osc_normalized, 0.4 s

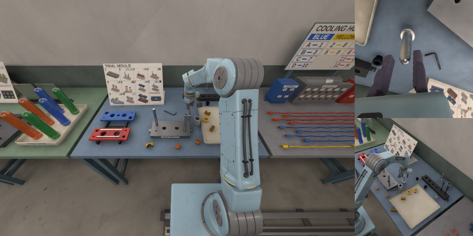R 589 113 107, 1 0 -100, -72 70 0, 33. Base. Head 0 47. Camera 20 185 617, 68 0 -73, 0 -100 0

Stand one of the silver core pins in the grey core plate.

[0.000, -0.004, -0.143, 0.000, 0.000, 0.000, 0.41, 0.000, 0.000, 0.000, 0.000, 0.000]
